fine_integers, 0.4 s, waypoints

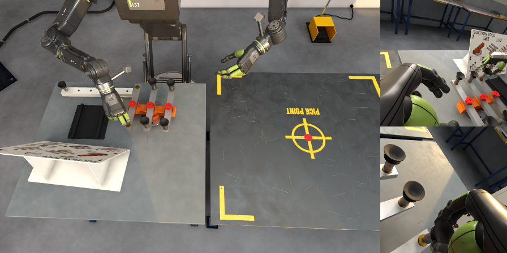R 570 -67 153, 5 -2 -100, 87 48 4, 21, tips 15 27 124, 24 62 125, 6 62 125, -10 42 56, -22 42 51. L 406 337 293, -13 -81 -57, -99 16 0, 44, tips 15 -17 124, 24 -76 125, 7 -76 125, -10 -40 66, -21 -39 60. Base. Camera 1013 252 965, -45 -4 -89, -4 100 -3
56961,-6684,15252,15678,26587,204,2053,1547,2683,12397,2422,6225,12539,602,6247,12542,-1034,4193,5590,-2205,4206,5066,40602,33653,29295,14825,-17490,7764,4432,1510,-1703,12409,2357,-7622,12548,657,-7649,12525,-1004,-3997,6616,-2137,-3877,5993,0,0,0

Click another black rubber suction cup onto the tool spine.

57041,-6733,14371,15668,26583,222,585,1739,4494,11904,2234,5239,12231,564,5312,12194,-1010,4180,5630,-2151,4167,5095,40583,33636,29310,14820,-17493,7773,4413,1525,-1783,12410,2352,-7605,12546,660,-7656,12522,-1009,-3992,6569,-2112,-3880,5998,-5,4,3
